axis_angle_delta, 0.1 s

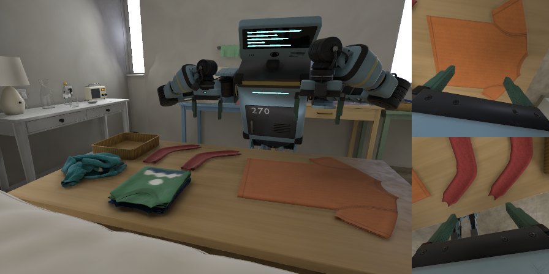R 392 -245 161, 0 0 -100, 0 -100 0, 110. L 542 195 206, 0 0 -100, 0 100 0, 110. Base. Camera 1359 147 354, -89 -37 -27, -38 92 0

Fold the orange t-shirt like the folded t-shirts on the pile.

right position: 0.0 0.0 0.0; rotation: -0.97 -0.21 -0.08 0.1
left position: 0.0 0.0 0.0; rotation: -0.99 0.07 -0.07 0.1
base: 0.6 3.0 2.2
